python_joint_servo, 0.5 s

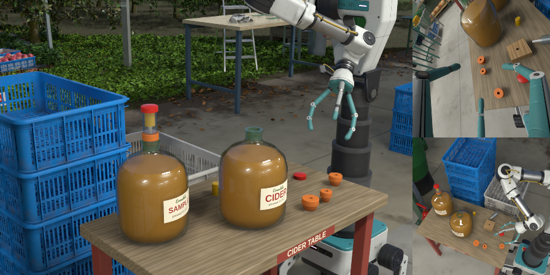R joints 101 -12 -115 138 -140 97 117, 315 120 194, 66 30 -69, -50 -51 -70, 116, tips 0 -64 199, 56 32 199, -56 32 199. Torso joints 350. Camera 1658 1058 691, -63 -71 -32, -75 66 0
arm.servo_j([1.760, -0.210, -2.001, 2.410, -2.450, 1.696, 2.045])
arm.gripper.move(0.116)
arm.move_thumb(0.000, -0.064, 0.199)
arm.move_index(0.056, 0.032, 0.199)
arm.move_middle(-0.056, 0.032, 0.199)
torso.move(0.350)

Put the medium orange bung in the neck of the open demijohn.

arm.servo_j([1.573, -0.193, -2.141, 2.379, -2.625, 1.647, 2.214])
torso.move(0.351)
